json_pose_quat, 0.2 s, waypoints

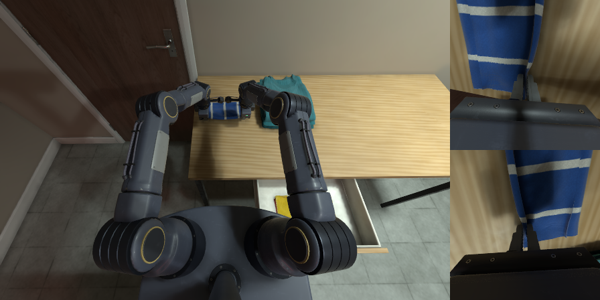R 691 -101 815, 17 0 -99, 99 2 17, 7. L 686 104 814, 17 0 -99, -99 -2 -17, 6. Base. Head 0 60. Camera 39 0 1592, 49 0 -87, 0 -100 0
{"right": {"position": [0.691, -0.101, 0.815], "rotation": [0.058, 0.697, 0.712, 0.061], "gripper": 0.007}, "left": {"position": [0.686, 0.104, 0.814], "rotation": [0.058, -0.712, 0.697, -0.059], "gripper": 0.006}, "base": [0.000, 0.000, 0.000], "head": [-0.002, 1.052]}

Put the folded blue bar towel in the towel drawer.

{"right": {"position": [0.691, -0.101, 0.816], "rotation": [0.056, 0.697, 0.713, 0.057], "gripper": 0.005}, "left": {"position": [0.688, 0.105, 0.816], "rotation": [0.057, -0.712, 0.697, -0.057], "gripper": 0.007}, "head": [0.000, 1.052]}
